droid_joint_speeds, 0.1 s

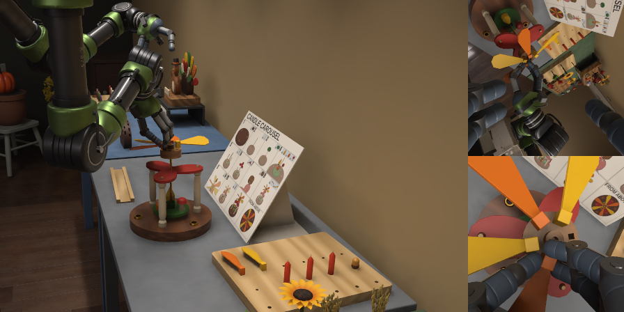R joints -24 -5 123 19 -96 101, 450 -73 250, 36 -23 -90, 15 -94 30, 3, tips 0 -12 145, 12 7 145, -12 10 147. L joints 12 37 76 86 -99 147, 622 129 449, -31 -72 -62, 49 -68 55, 70, tips 0 44 145, 12 -43 146, -12 -43 146. Torso joints 765. Base. Camera -493 -1123 685, 73 61 -32, 65 -76 3

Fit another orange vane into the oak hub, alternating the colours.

[-0.16, 0.06, -0.06, -0.35, 0.19, 0.63, 1.00, 0.000, 0.000, 0.000, 0.000, 0.000, 0.000, 0.000, 0.000, 0.000, 0.00, 0.00, 0.00, 0.00, 0.00, 0.00, 0.44, 0.000, 0.000, 0.000, 0.000, 0.000, 0.000, 0.000, 0.000, 0.000, 0.000, 0.000, 0.000, 0.00]
